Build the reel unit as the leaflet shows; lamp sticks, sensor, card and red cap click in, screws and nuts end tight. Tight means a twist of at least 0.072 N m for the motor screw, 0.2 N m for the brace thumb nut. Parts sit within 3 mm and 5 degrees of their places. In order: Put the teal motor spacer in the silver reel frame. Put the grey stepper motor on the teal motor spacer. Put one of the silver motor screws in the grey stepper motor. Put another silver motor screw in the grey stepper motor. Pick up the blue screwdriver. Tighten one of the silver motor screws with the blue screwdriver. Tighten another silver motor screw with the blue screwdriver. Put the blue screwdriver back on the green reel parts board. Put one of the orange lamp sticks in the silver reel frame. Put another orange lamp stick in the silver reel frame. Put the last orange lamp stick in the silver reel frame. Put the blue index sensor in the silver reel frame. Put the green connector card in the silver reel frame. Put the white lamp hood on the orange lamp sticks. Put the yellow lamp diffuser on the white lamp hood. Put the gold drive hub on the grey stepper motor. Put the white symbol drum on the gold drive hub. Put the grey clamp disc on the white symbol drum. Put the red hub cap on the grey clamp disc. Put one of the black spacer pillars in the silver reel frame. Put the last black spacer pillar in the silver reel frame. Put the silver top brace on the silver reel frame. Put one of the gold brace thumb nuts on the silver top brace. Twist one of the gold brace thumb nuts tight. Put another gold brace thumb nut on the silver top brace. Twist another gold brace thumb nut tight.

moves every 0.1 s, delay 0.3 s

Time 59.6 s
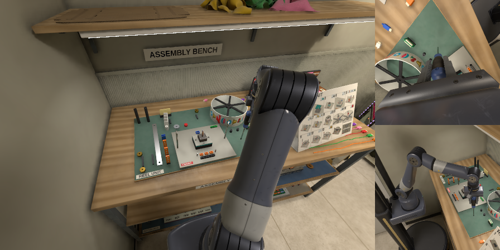C544 R582627393500600500481500402031e552544318

R491494493500474500500
R489496493500469500500
R488496493500465500500
R487496492500463500500
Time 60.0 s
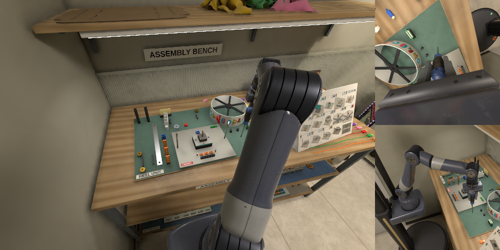C544 R579620391500600500507500400031e550542315

R487496491500463500500
R487496492500463500500
R487496493500461500500
R487496493500462500500
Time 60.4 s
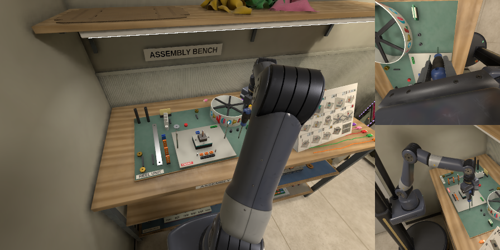C544 R574619388500600500556500417031e547539312

R487496493500462500500
R487497494500461500500
R487496496500462500500
R487496497500462500500
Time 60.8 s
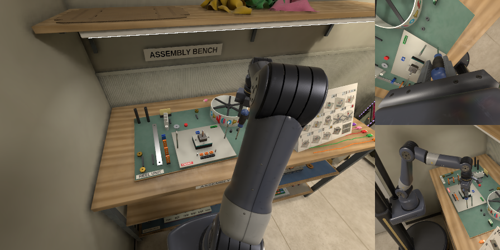C544 R568618385500600500592500461031e544537308

R487496498500462500500
R487496499500462500500
R486496499500461500500
R486497500500462500500
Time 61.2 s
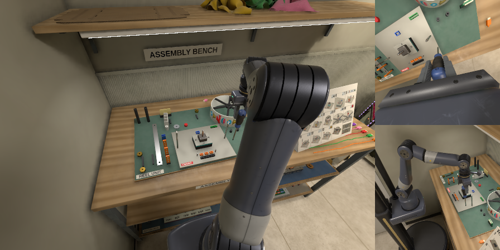C544 R563616384501600500599499516031e542535305

R486497501500462499500
R487496502500462499500
R487496503500461500500
R487496504500461500500
